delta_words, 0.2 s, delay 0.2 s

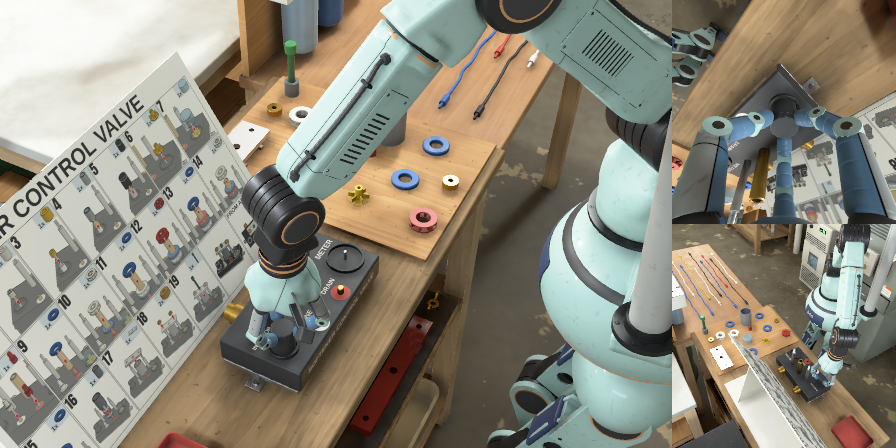R -63 971 776, -4 99 10, -98 -6 18, 28, tips 0 -21 145, 19 11 145, -19 12 147. Base. Camera 1067, 1 71 71, 100 -1 0

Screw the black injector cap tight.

R away 1 tipnear 1 cw 24 tipleft 3 close 15t500515493i481490491m520486488 B500500500
